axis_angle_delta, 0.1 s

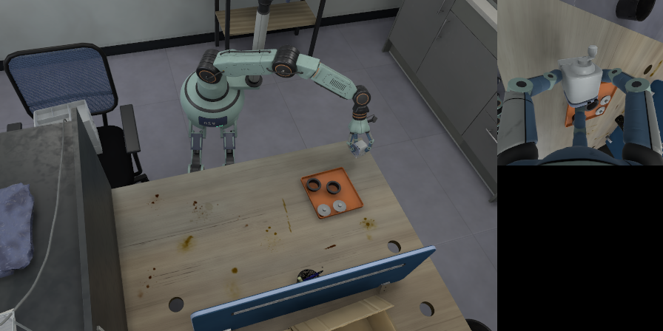R 318 656 852, 42 13 -90, 91 -10 41, 50, tips 0 -38 146, 33 19 146, -20 11 146. Base. Camera 1373 5 2262, -56 9 -82, 6 100 6

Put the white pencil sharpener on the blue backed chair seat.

position: -0.1 -0.1 1.1; rotation: -0.79 0.32 -0.52 0.1; gripper: 3.5; thumb: 0.0 1.3 -0.3; index: -1.6 -0.9 -0.5; middle: 1.5 -0.8 -0.7
base: 0.0 0.0 0.0
